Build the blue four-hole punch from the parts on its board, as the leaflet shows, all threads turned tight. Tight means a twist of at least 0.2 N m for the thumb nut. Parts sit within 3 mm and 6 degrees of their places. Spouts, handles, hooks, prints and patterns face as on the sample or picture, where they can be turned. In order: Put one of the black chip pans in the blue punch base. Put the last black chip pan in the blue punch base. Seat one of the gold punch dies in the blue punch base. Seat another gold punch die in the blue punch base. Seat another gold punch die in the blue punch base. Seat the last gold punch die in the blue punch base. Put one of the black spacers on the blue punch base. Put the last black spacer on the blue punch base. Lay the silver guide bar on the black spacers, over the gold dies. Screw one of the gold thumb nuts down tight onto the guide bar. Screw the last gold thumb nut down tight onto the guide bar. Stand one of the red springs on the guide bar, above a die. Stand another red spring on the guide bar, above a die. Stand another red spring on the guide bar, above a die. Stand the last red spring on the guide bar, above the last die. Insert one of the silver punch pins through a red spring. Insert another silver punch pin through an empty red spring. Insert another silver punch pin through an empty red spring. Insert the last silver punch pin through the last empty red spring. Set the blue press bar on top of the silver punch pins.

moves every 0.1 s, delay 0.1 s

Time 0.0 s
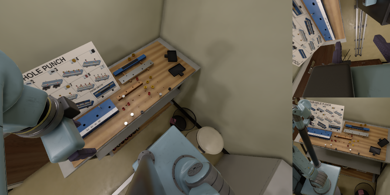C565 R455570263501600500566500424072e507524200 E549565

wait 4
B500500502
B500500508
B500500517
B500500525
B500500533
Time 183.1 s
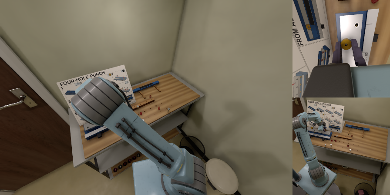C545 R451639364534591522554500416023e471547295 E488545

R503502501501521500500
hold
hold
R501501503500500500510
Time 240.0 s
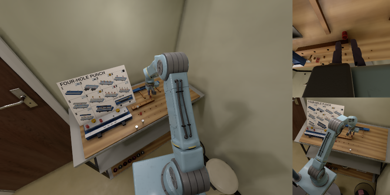C545 R507646406500600500585500552022e524549342 E488545

R501518501
R500512500
R500506500
hold
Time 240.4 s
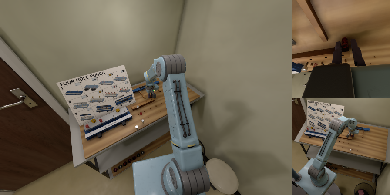C545 R507653406500600500585500552022e523552345 E488545

hold
R500500500500500500478
hold
hold
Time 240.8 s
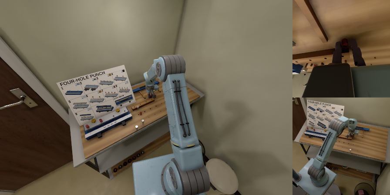C545 R507653406500600500585500552021e523552345 E488545

hold
hold
hold
hold
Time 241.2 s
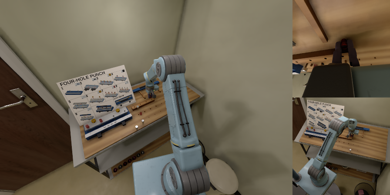C545 R507653406500600500585500552014e523553345 E488545

hold
R500492500
R499482499
R494471494
R485465487
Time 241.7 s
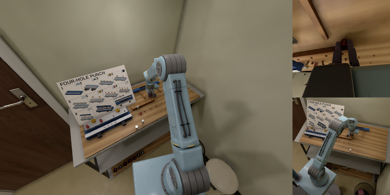C545 R506648406500600500585500552014e523549342 E488545

R473474476
R464487468
R460494465
R459494463
